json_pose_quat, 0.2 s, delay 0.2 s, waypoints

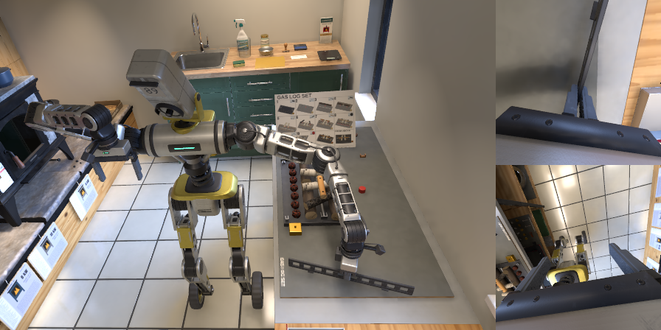R 304 -157 431, 0 0 -100, 0 -100 0, 110. L 418 546 67, 0 0 -100, 96 -30 0, 6. Base. Camera 1084 332 1037, -80 -9 -60, -5 99 -9
{"right": {"position": [0.304, -0.157, 0.431], "rotation": [0.000, 1.000, 0.000, 0.000], "gripper": 0.110}, "left": {"position": [0.418, 0.546, 0.067], "rotation": [0.001, 0.805, 0.593, 0.001], "gripper": 0.006}, "base": [0.000, 0.000, 0.000]}

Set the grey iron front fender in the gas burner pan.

{"right": {"position": [0.303, -0.157, 0.431]}, "left": {"position": [0.387, 0.511, 0.077], "rotation": [0.001, 0.883, 0.469, -0.002], "gripper": 0.000}}
